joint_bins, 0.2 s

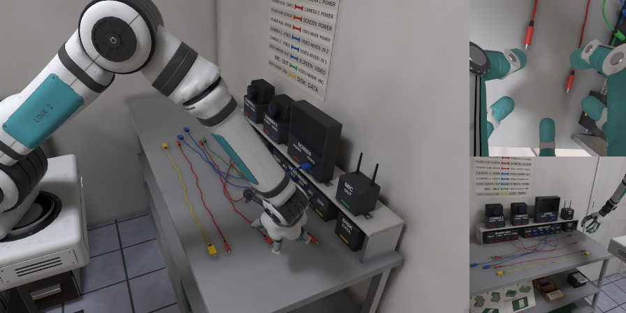R joints 23 41 105 58 43 -46, 618 -80 128, 32 49 -81, 90 -44 9, 72, tips 0 -44 147, 43 -13 147, 26 36 147, -26 35 147, -42 -14 147. Torso joints 790. Base. Camera 247 -628 755, 33 78 -53, 92 -40 0

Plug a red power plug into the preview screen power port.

120 134 115 103 132 103 116 128 128 128 128 128 128 128 128 128 128 128 128 128 128 128 128 128 128 128
